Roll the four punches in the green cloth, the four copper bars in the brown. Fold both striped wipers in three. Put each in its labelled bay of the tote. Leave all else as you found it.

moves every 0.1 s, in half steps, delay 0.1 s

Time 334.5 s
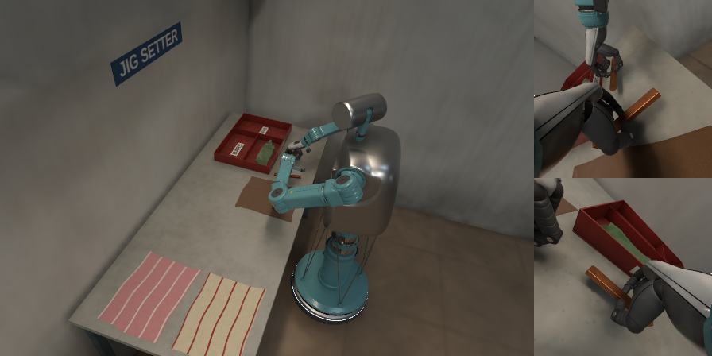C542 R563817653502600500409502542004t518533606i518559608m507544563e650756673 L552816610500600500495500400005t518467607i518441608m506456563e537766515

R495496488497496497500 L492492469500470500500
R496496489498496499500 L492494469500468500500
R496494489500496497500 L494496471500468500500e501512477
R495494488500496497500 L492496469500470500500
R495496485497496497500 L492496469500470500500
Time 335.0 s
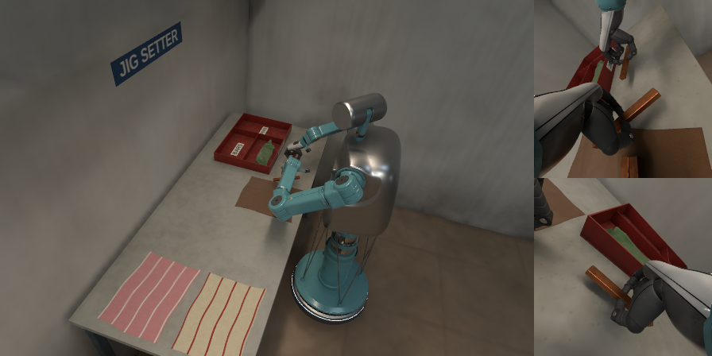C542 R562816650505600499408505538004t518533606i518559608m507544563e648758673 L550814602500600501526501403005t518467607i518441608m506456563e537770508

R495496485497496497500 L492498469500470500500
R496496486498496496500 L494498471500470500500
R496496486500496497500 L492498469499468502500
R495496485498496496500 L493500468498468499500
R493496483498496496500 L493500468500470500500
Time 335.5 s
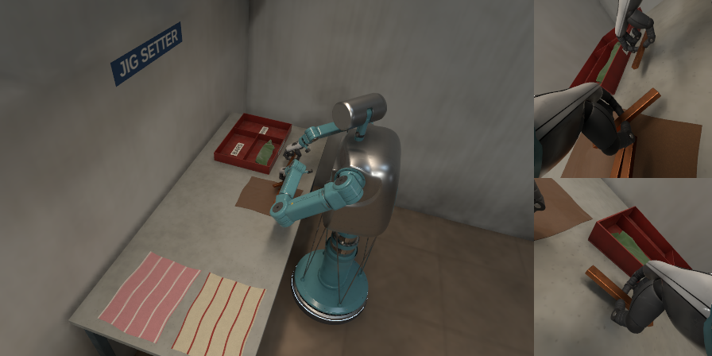C542 R560815646507600497407508535004t518533606i518559608m507544563e646761672 L548814594500600501551501414005t518467607i518441608m506456563e539774503

R492496482498496496500t500505498i502492496m500501500 L492500469501470498500
R493496478498496496500 L492500469501470498500
R493496478498496496500 L492502469501470498500
R493496478498496496500 L493502468501470498500e510510485
R493498478498496496500 L493502468501468498500e510510485
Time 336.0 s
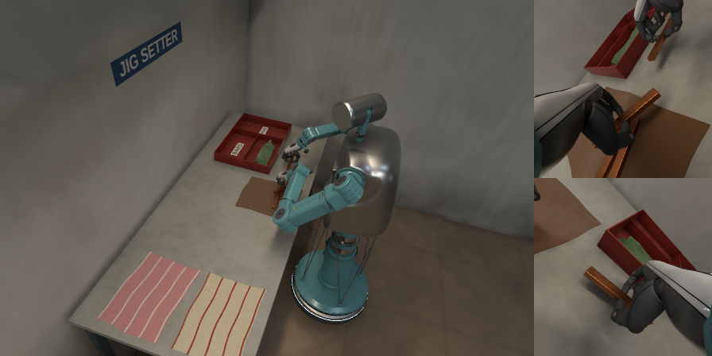C542 R559814641511599496406512531005t518532607i519559608m507545563e642765670 L546814586501600502573501431005t518467607i518441608m506456563e543778498

R491496477498496496500 L492504469501468498500e512512486
R490498475500496494500 L492504469504470498500e513514485
R490498475500496494500 L492504469504470498500
R491498474498498493500 L492504467503470497500i501507495m500499499
R491496474497498495500 L492506467503470497500
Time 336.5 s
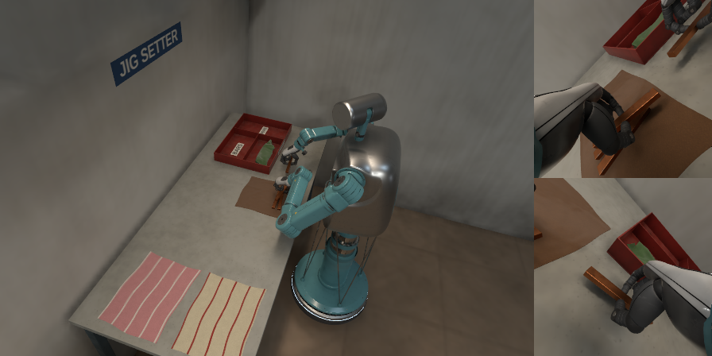C542 R556814635516599496405517528005t518532607i519559608m507545563e636770667 L544816578502600506589501454005t518467607i518441608m506456563e546782494

R490496472497496495500 L492506469504470498500
R493498478498496496500 L496504478503476500500
R496498486500498497500 L496502486501486498500
hold
R498498499 L500500497500498500500
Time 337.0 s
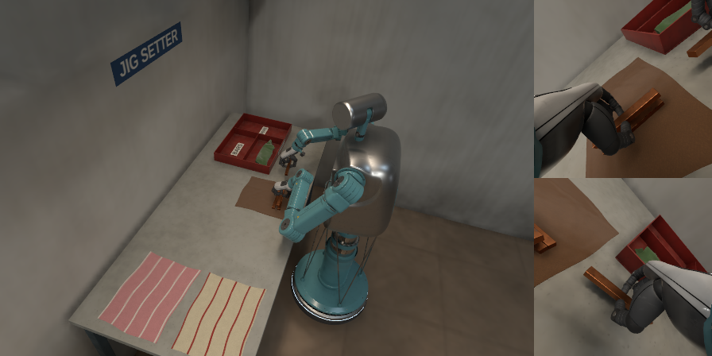C542 R555814629520598494406521525005t518532607i519559608m507545563e630773665 L542817572502600509596500473005t518467607i518441608m506455562e550785491

hold
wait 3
L500500500
L502502501
L502506501497500500500
L502508501
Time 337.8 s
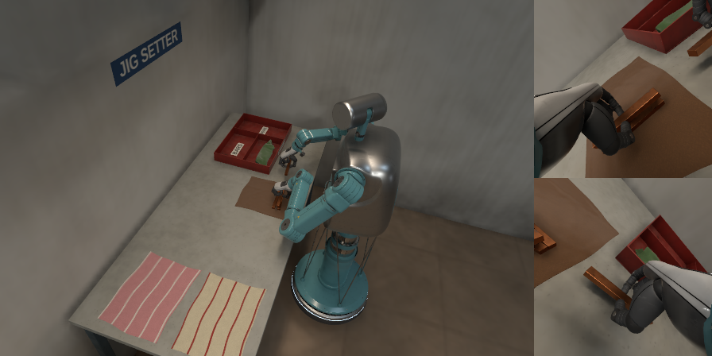C542 R555814629520598494406521525005t518532607i519559608m507545563e629773664 L542817572502600509596500473005t518467607i518441608m506455562e550785490

L501508498497500500500
L501506498
L502506501499500502500
L502508501499500502500
L502508501497500500500
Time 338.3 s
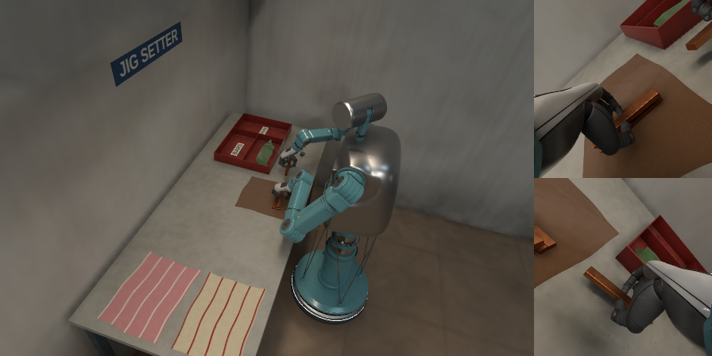C542 R555814629520598494406521525005t518532607i519559608m507545563e629773664 L542820572502600507596500473005t518467607i518441608m506455562e550786491

L501506498497500500500
L501504498
hold
hold
L500504500t500497499i501504498
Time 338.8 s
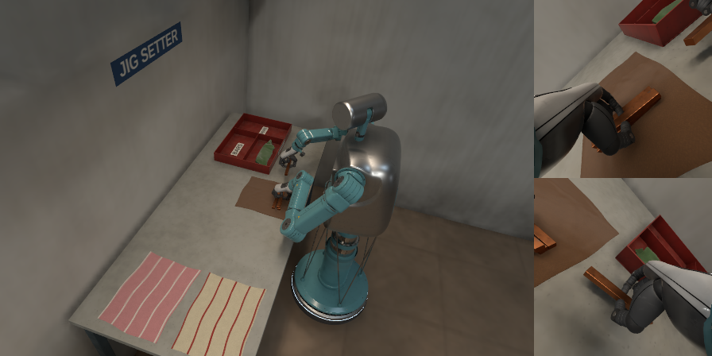C542 R555814629520598494406521525005t518532607i519559608m507545563e629773664 L543821572501600505596500473005t518467606i518440607m506455562e551786492

Lt500500501i500501500
Lt500501500i500499500
Lt500502500i500498500
Lt500503500i500497500
Lt500504500i500497500
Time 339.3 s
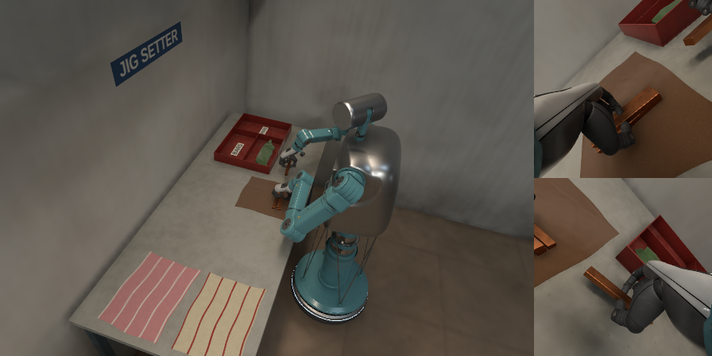C542 R555814629520598494406521525005t518532607i519559608m507545563e629773664 L543821572501600505596500473007t517469606i518439607m506455562e551786492

Lt500506500i499493500m500501504
Lt499506500i498492500m500502507
Lm500501508
Lt499503501i499496501m500500507
Lt500501501m500500505
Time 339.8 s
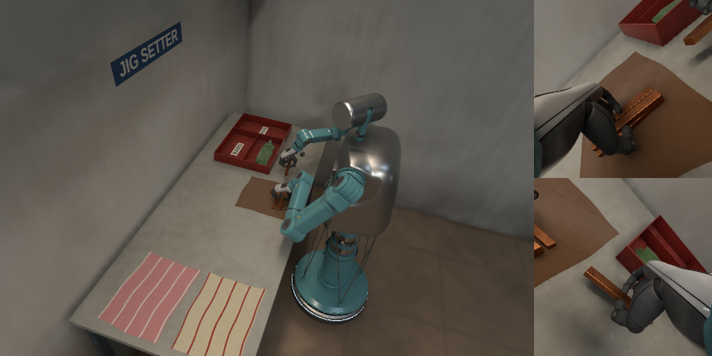C542 R555814629520598494406521525005t518532607i519559608m507545563e629773664 L543821572501600505596500473018t517476606i517431607m506456570e551786492

Li499498502
Lt500500501
Lt500498500i499499502
L501500498t500498499i500501500
L501496498t501495498i501504499m500500498e493494502
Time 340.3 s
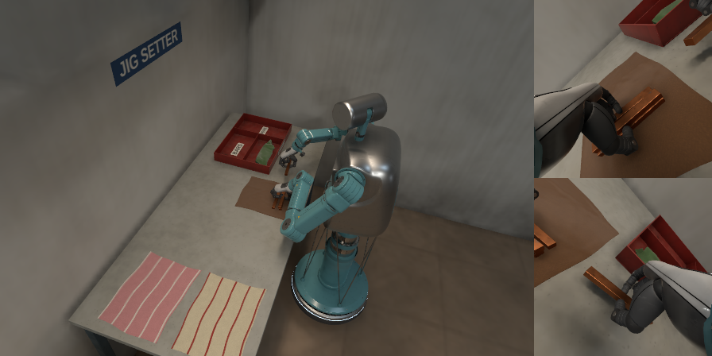C542 R555814629520598494406521525005t518532607i519559608m507545563e629773664 L543821572501600505596500473018t517476607i517431608m506457574e551786492

Rt501505497 L501488498t501493498i501506498m500500497
L498476499t500500501i500500501m500500501
L498470499t500503501
L498464499i499497501
L500470500
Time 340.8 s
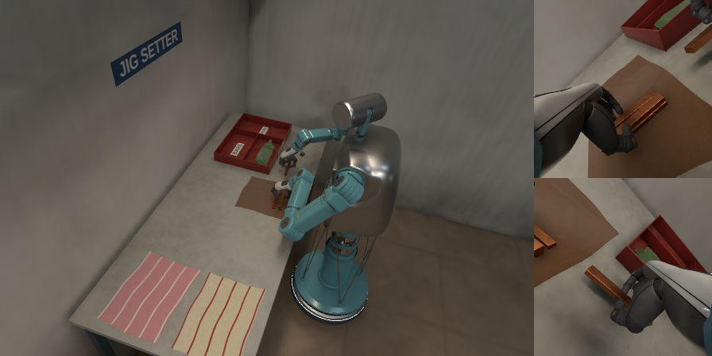C542 R555814629520598494406521525005t518532607i519559608m507545563e629773664 L543816571501600505596500473015t517474606i517432608m506457574e549785492

hold
hold
hold
hold
R498498493 L498498496
R496496486500500497500 L499496492499502502500
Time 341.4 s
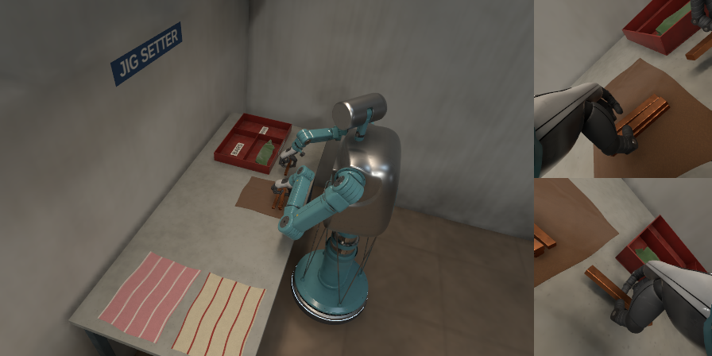C542 R555814629520598494406521525005t518532607i519559608m507545563e629773664 L543813571501600505596500473016t517475606i517432608m506457574e549784493

R491494474498500496500 L498496485497506500500
R487494463498500493500 L497494479497510500500
R486494456498500493500 L497492473497512500500
R484492454498500493500 L497492473499512502500
R484492454498500493500 L497494473499514502500
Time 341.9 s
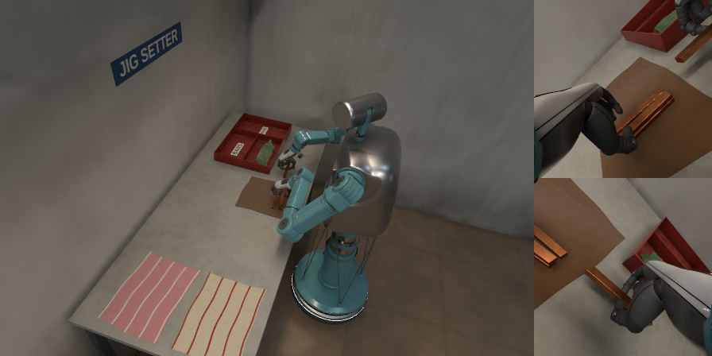C542 R553813622524597493407525525005t518533607i519559608m507545563e622777660 L542812567501600503595500468016t517475606i517432608m506457574e547783489

R486494456498500493500 L498494472497516500500
R486496456498500493500 L499494470497516500500e487480460
R486496456500500494500 L499496470497518500500e487478457
R486498456500500494500 L498496469497520500500
R486498456497500495500 L499496467497520500500
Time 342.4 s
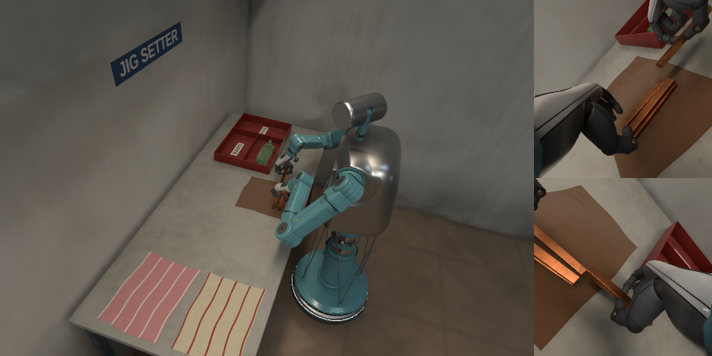C542 R549812610530595492408531525005t518533607i519559608m507545563e611781652 L541811560500600501589500455016t517475606i517432608m506457574e544779478

R487498454497500495500 L499496467499520502500
R487498454498500496500 L499498467500522500500
R487498454500500494500 L500498466500524500500
R486498456 L500498466500524500500
R486500456498500496500 L502498464500526500500
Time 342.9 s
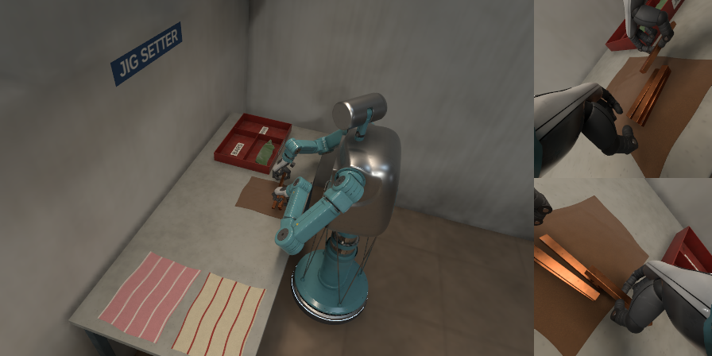C542 R546812598535593491410536524005t518533607i519559608m507545563e602783643 L541810551500600500578500438016t517475606i517432608m506457574e544772465

R486500456 L500498463500528500500
R487502457498500496500 L500500463500530500500
R487504457 L503500463500532497500
R489508458497500497500e477498475 L503502463500532497500
R489508461e476492485 L503502463500532500500
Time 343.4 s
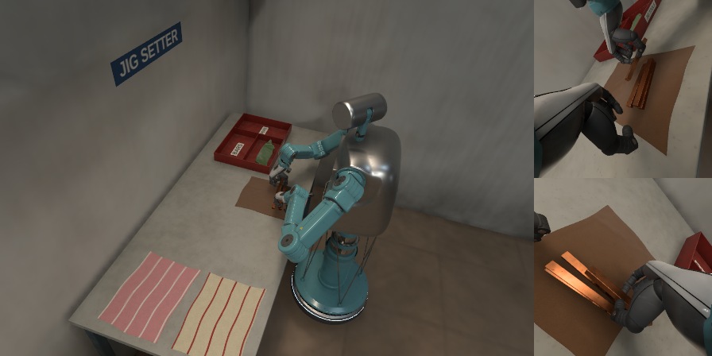C542 R542812587538592490412540524005t518533607i519559608m507545563e595784633 L542810542500600500560500420016t517475606i517432608m506457574e546762449

R489508464498500499500e475486492 L503502466500534500500
R492508467498500499500e476484495 L505500467500534500500
R492508467e476482497 L505502467500532500500
R491508471497500500500t501505498i501492495e476482497 L503502469500530497500
R493506478e483486498 L501502477500524497500
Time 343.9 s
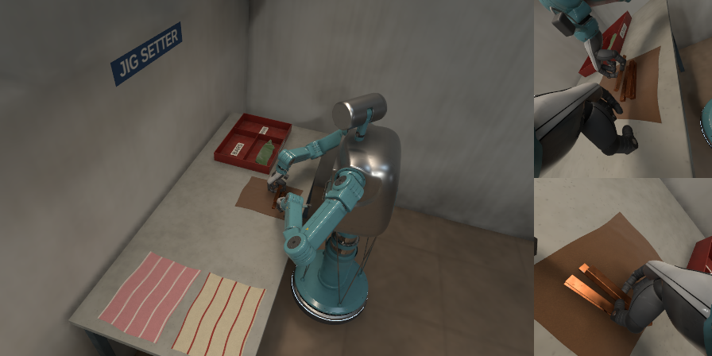C542 R540815577540591489412542523005t518533607i519559608m507545563e588781630 L543810533499600500533500406016t517475606i517432608m506457574e550751438

R496504486498500499500e489490501 L501500487500516500500
R500502494498500499500e493494502 L502500494
R498498499
hold
hold
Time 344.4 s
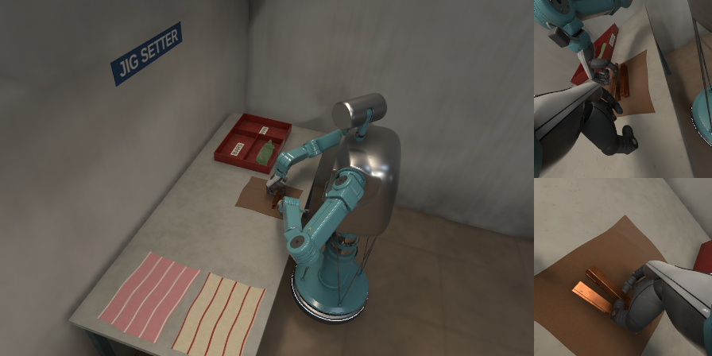C542 R539816574540591487412542523005t519532607i519559608m507545563e585779630 L543810529500600500521500402016t517475606i517432608m506457574e551747435

hold
R500500500
R500502500e498494506
R500504500e495490509
R499506502e494488510
R499508502500498500500e498492509
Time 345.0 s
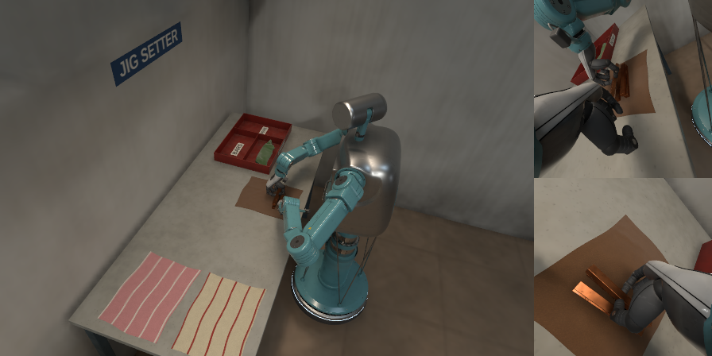C542 R539817574540591487412542523005t519532607i519559608m507545563e585778631 L543810529500600500522500402016t517475606i517432608m506457574e551747435

R500510500e500498506
R500510500
R502510501
R500508500500498500500
R500506500
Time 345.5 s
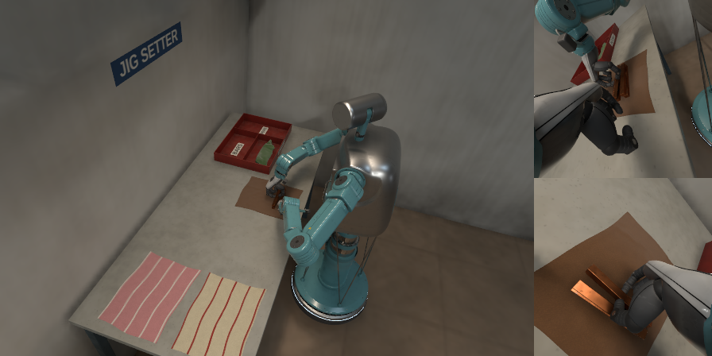C542 R539820574541591488412542522005t519532607i519559608m507545563e585777632 L543810529500600500521500402016t517475606i517432608m506457574e551747435

hold
hold
R500498500
hold
hold
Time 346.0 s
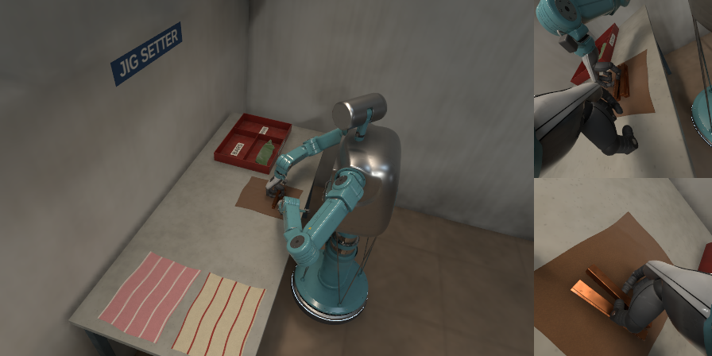C542 R539820574541591488412542521005t519532607i519559608m507545563e585777632 L543810529500600500522500402016t517475606i517432608m506457574e551747435

hold
hold
hold
R503502500t500503499i500496498
R503504500t500501500i500499500
